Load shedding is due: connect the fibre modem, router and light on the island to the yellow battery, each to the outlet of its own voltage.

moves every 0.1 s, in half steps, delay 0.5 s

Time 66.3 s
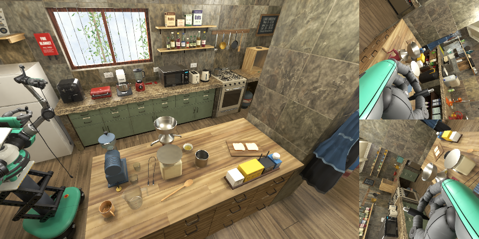C536 R296611419519495598594529483000t518535606i519556608m507545563r490544556l478542551e237687374 L239610509564495423426471440001t518465606i520444608m506454563r490456556l477458551e196690533

B499484512
B500486510
B500490507
B500493505
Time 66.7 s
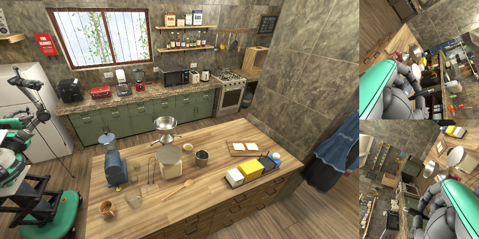C536 R300611416513495599595529489000t518535606i519556608m507545563r490544556l478542551e243687368 L237610503568495427429471436001t518465606i520444608m506454563r490456556l477458551e193690525

hold
B500497501
B500494500
B500488500
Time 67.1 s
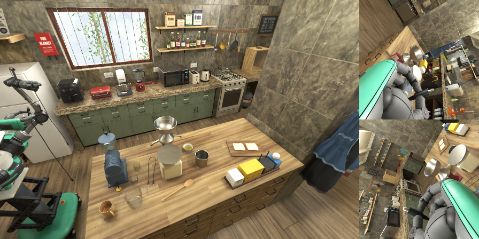C536 R301611416510495599595529492000t518535606i519556608m507545563r490544556l478542551e246687365 L236610500571495429431471433001t518465606i520444608m506454563r490456556l477458551e191690520

B500481500
B500474500
Rt502508496i501491494 B500468500
B500463500
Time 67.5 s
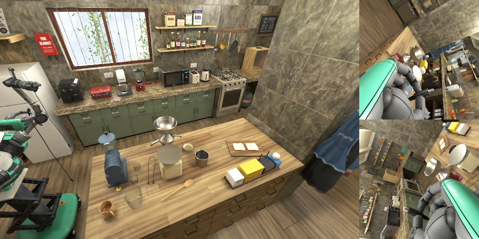C536 R302611415510496599595529492000t518535606i519556608m507545563r490544556l478542551e247687364 L236610500571495430432471433001t518465606i520444608m506454563r490456556l477458551e191690518

B500457501
B500452501
B500447500
B500444500
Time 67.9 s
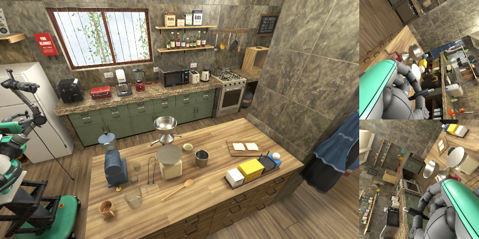C536 R305611405510496599595529492000t519535606i519556608m507545563r490544556l478542551e250687354 L240610490571495430432471433001t518465606i520444608m506454563r490456556l477458551e195690509

B500440500
B500438500
B500436500
B500435501
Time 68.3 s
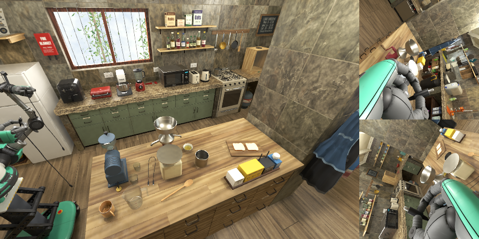C536 R313611385510496599595529492000t519535606i519556608m507545563r490544556l478542551e257687336 L247610469571495430432471433001t518465606i520444608m506454563r490456556l477458551e202690490

B500435501
B500435500
B500436500
B500438500
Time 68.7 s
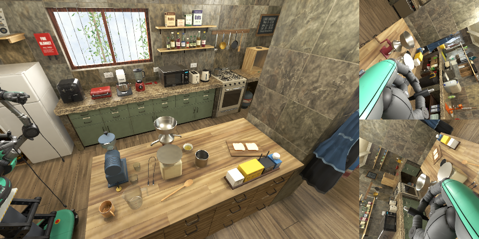C536 R322611359510496599595529492000t519535606i519556608m507545563r490544556l478542551e266687312 L256610444571495430432471433001t518465606i520444608m506454563r490456556l477458551e210690466

B500441500
B500443500
B500447501
B500452500
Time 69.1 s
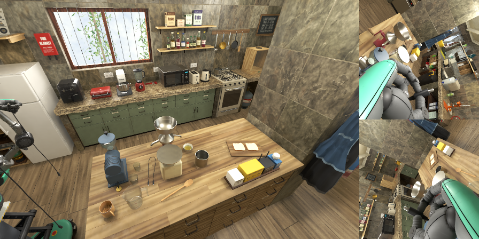C536 R330611337509495599595529492000t519535606i519556608m507545563r490544556l478542551e276687286 L265610421571495430432471433001t518465606i520444608m506454563r490456556l477458551e220690441

B500457500
B500462500
B500468500
B500474500
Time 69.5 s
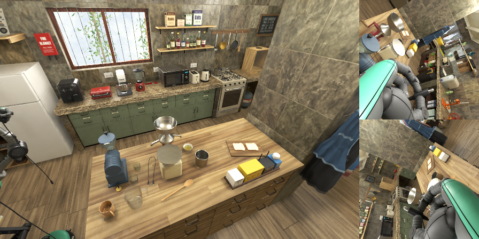C536 R340611312509495599595529492000t519535606i519556608m507545563r490544556l478542551e284687264 L274610396571495430432471433001t518465606i520444608m506454563r490456556l477458551e228690418

B500480500
B500487500
hold
B500498501
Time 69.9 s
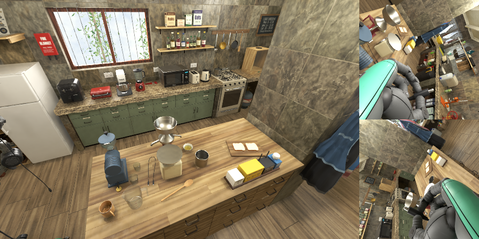C536 R345611297509495599595529492000t519535606i519556608m507545563r490544556l478542551e289687248 L279610382571495430432471433001t518465606i520444608m506454563r490456556l477458551e233690403

Rt500508496 B500496503
B500493506
B500490508
B500486510
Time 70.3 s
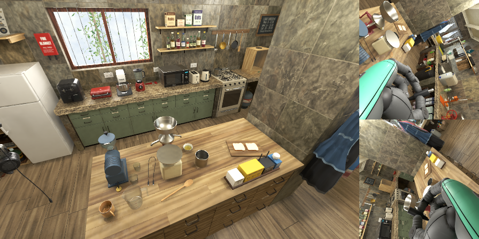C536 R347611293509495599595529492000t519535606i519556608m507545563r490544556l478542551e292687243 L281610377571495430432471433001t518465606i520444608m506454563r490456556l477458551e235690397

B500482513
B500480516
B500477518
B501474520
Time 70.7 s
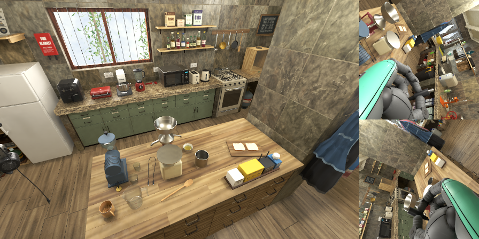C536 R347611294508496600595529494000t519535606i519556608m507545563r490544556l478542551e293687242 L280610377572495431433471432001t518465606i520444608m506454563r490456556l477458551e235690395

B501470523
B501467525
B501464527
B501461530
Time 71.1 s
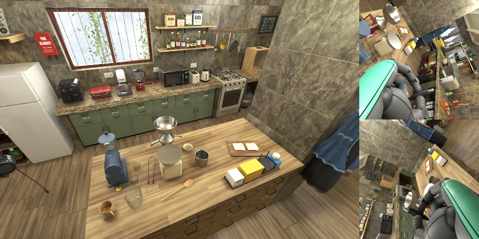C536 R350611293504496600596529498000t519535606i519556608m507545563r490544556l478542551e298687238 L279610373575495434436471429001t518465606i520444608m506454563r490456556l477458551e233690389

B501458532
B501456534
B501454535
B502451537
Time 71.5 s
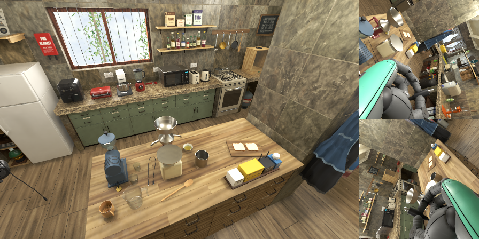C536 R356611290495496600595529506000t519535606i519556608m507545563r490544556l478542551e308687233 L279610365580495441442471424001t518465606i520444608m506454563r490456556l477458551e232690379

B502449539
B502446541
B502444542
B503442544
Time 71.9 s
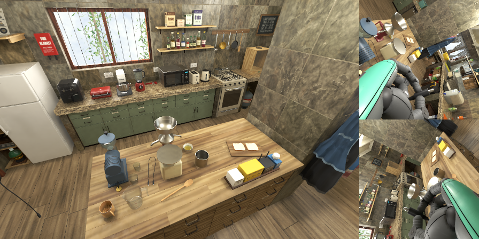C536 R362611289485496599594529515000t519535606i519556608m507545563r490544556l478542551e320687227 L278610355586495449450471419001t518465606i520444608m506454563r490456556l477458551e230690365

B502441546
B502439547
B503438547
B503437548
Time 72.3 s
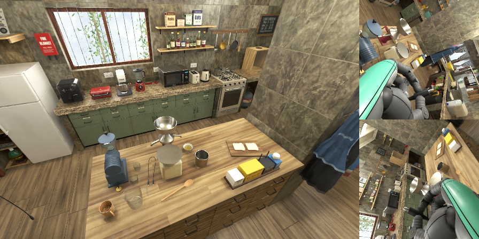C536 R371611287473496596592529527000t519535606i519556608m507545563r490544556l478542551e336687221 L280610343591495460460471413001t518465606i520444608m506454563r490456556l477458551e231690347

B503435550
B503434551
B503433551
B503433551
